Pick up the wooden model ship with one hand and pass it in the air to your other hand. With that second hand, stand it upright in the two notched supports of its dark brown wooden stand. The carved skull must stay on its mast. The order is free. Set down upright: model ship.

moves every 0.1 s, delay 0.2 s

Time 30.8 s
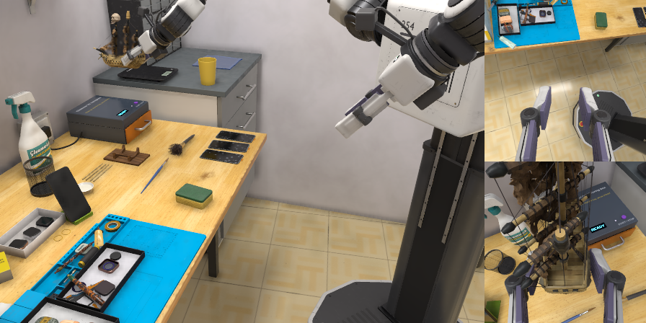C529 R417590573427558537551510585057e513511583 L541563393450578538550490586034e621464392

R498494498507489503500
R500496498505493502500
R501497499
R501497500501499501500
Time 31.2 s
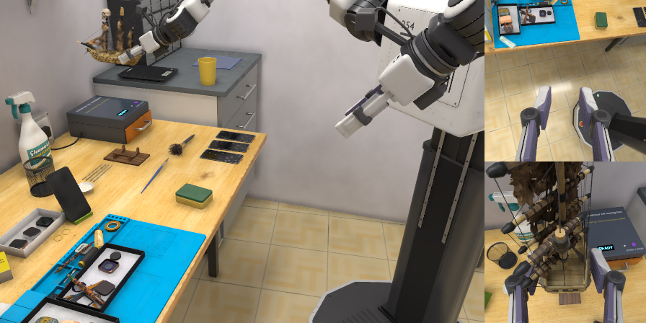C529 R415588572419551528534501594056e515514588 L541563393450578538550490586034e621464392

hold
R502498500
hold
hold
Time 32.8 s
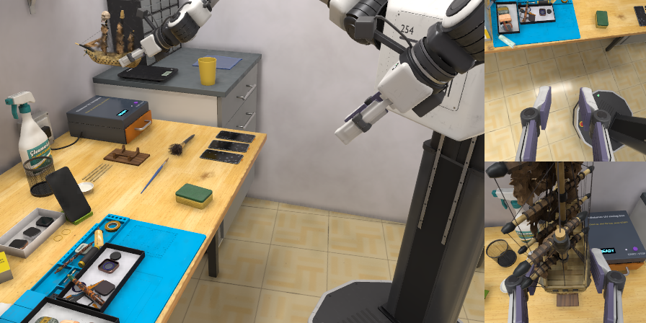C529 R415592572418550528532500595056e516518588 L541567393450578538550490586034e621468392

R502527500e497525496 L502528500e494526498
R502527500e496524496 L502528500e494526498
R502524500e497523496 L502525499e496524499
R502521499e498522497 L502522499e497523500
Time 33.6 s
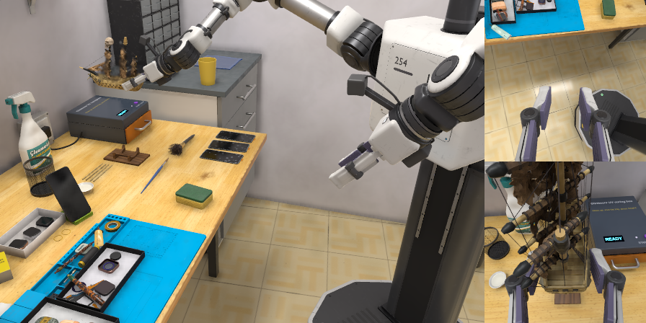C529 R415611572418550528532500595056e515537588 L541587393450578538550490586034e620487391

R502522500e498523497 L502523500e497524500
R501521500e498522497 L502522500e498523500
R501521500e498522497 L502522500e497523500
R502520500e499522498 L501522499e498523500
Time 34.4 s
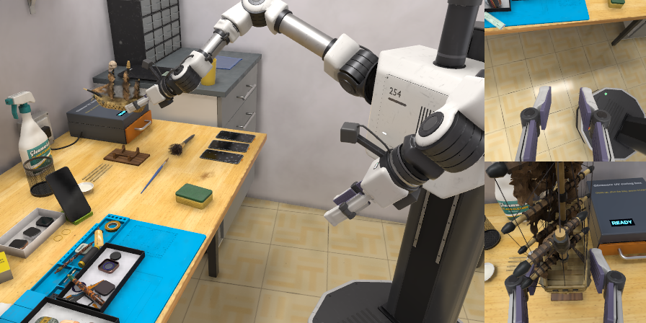C529 R415630572418550528532500595056e515555588 L541605393450578538550490586034e620506391

R502521500e499523498 L501522500e498524501
R502522500e498523498 L502523500e497524500
R502522500e498522497 L501523499e497524500
R501521500e498523497 L502523499e497524500
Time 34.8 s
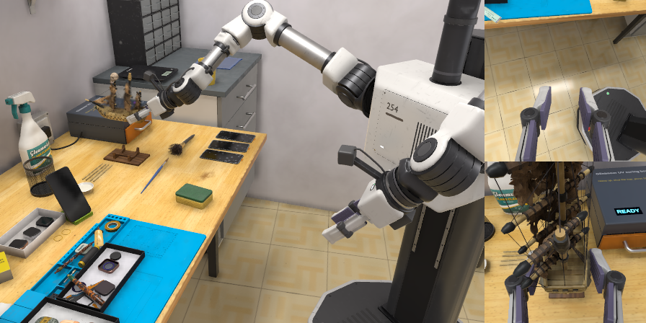C529 R415639572418550528532500595056e515565588 L541614394450578538550490586034e620515392

R501521500e498523498 L501523499e497524500
R501521500e499523498 L502522500e498523501
R502521500e499523498 L502521500e498523501
R502517499e500521499 L501518500e500522502
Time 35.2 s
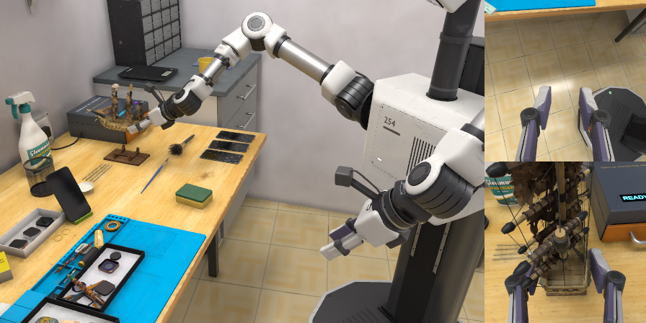C529 R415648572418550528532500595056e515574588 L541624393450578538550490586034e620524391

R502512499e501518500 L501513500e501519503
R501507500e500512499 L502509499e500513502
R501502500 L502504499
hold
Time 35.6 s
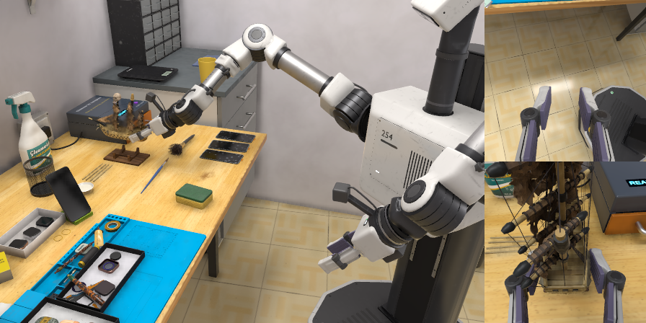C529 R415655572418550528532500595056e516582589 L541630394450578538550490586034e621532393

hold
hold
L501500500
hold
R502503500
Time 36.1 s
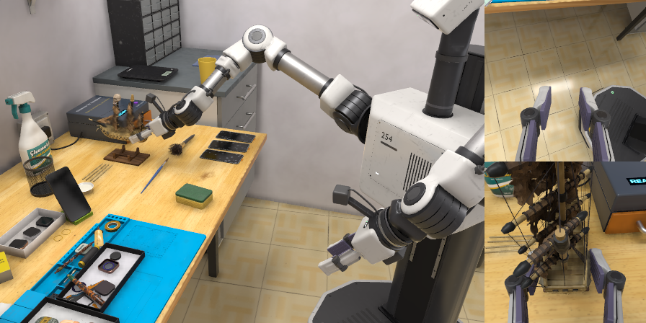C529 R415655572418550528532500595056e516581588 L541630393450578538550490586034e621532392

R502511500
R501519499499499500500
R501525499
R501525499
R502520499
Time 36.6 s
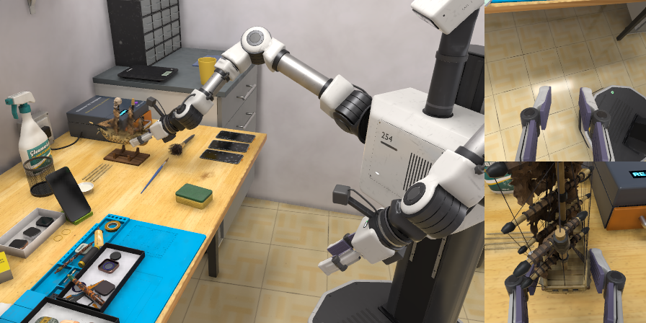C529 R415660572418550527531500595056e513584586 L541630393450578538550490586034e621532392

R502513499
R502509500
R501506500
R501503500
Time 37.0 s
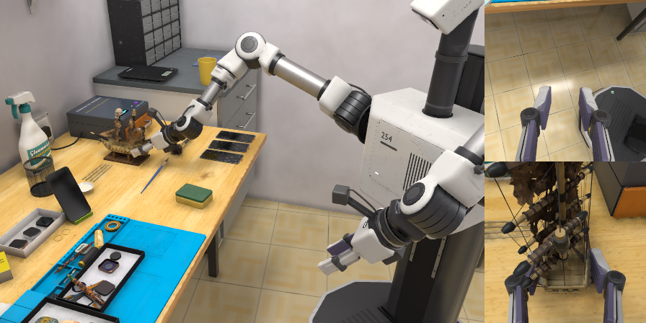C529 R415668572418550527531500595056e510586583 L541630393450578538550490586034e621532392

hold
hold
R501501500500500499525
hold
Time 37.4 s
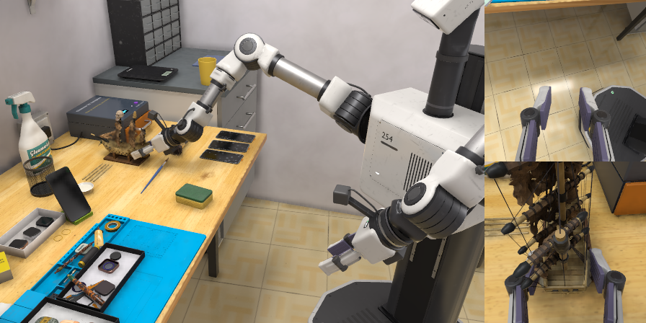C529 R415669572418550527531500595057e509586583 L541630393450578538550490586034e620532392

hold
hold
R502497500
hold
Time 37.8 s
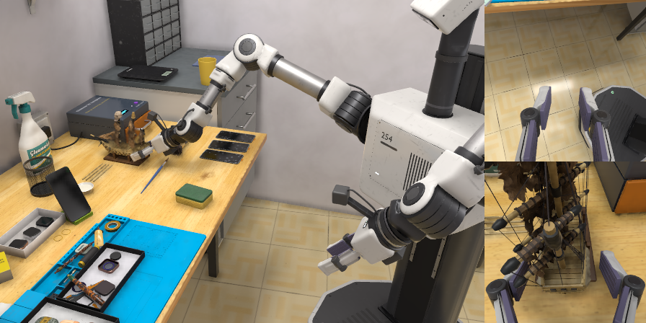C529 R415670572418551527531500595082e509586582 L541630393450578538550490586034e621532392

R502498500
R506495498
R512492497
R520487495500501501500
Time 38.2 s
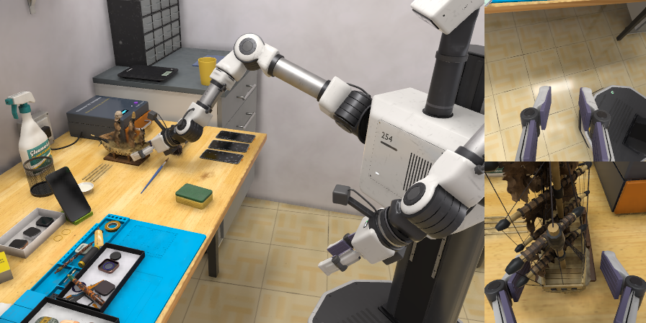C529 R415670572418551527531500595082e510586583 L541630393450578538550490586034e621532392

R526483494500502501500
R531478492500505500500
R534476492500508500500
R535475492500511500500
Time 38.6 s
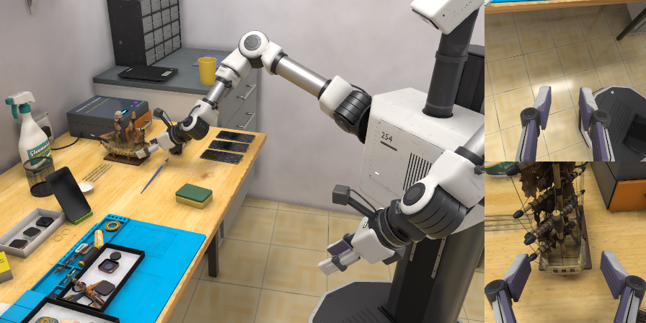C529 R423665569418550528533500594082e516585591 L541630393450578538550490586034e621532392

R535475493500512500500
R534476494501511500500
R531477494501510500500
R525482496500508500500
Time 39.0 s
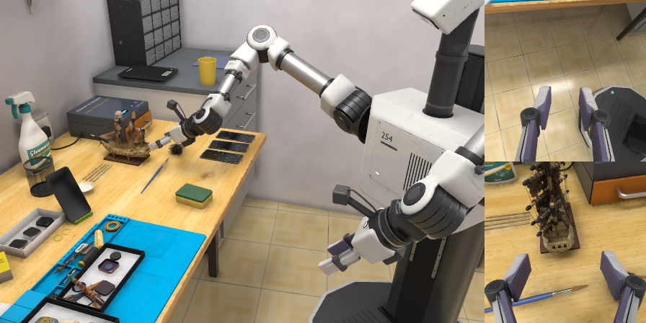C529 R436655566423550539545501589082e520580593 L541630393450578538550490586034e620532392

R518487497500506500500
R510493499
R504497500501502500500
hold
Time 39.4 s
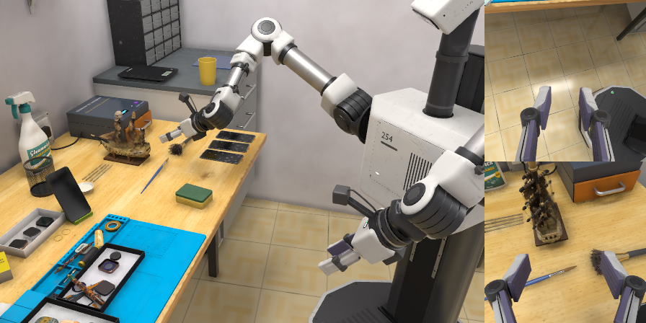C529 R445649564427550546554501584082e522576591 L541630393450578538550490586034e620532392

hold
hold
hold
hold
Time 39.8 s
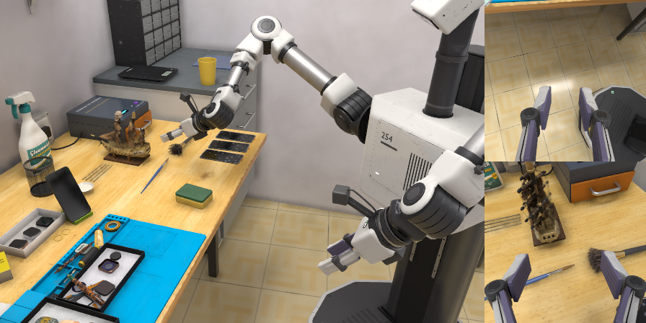C529 R445649564427550547555500584082e521575590 L541630393450578538550490586034e620532392

hold
hold
hold
hold
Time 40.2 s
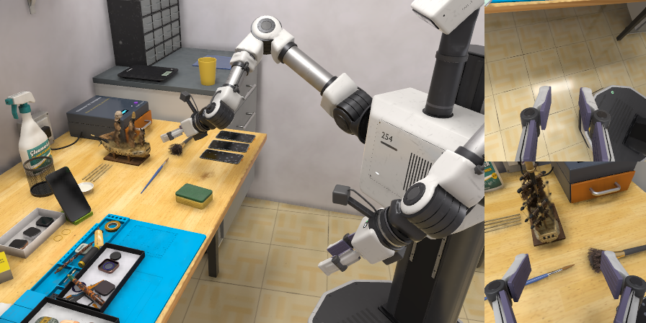C529 R445649564428550547555500584082e521575590 L541630393450578538550490586034e620532392

hold
hold
hold
hold
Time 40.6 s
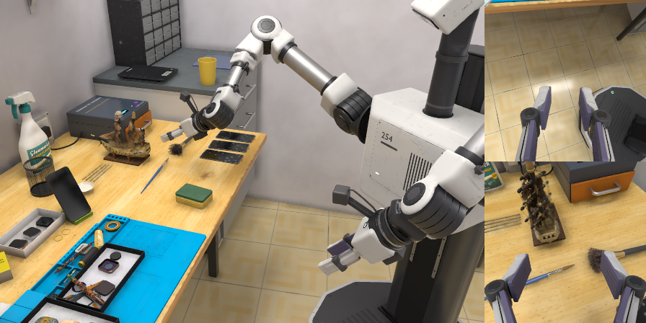C529 R445649564428550547555500584082e521575590 L541630393450578538550490586034e620532392

done
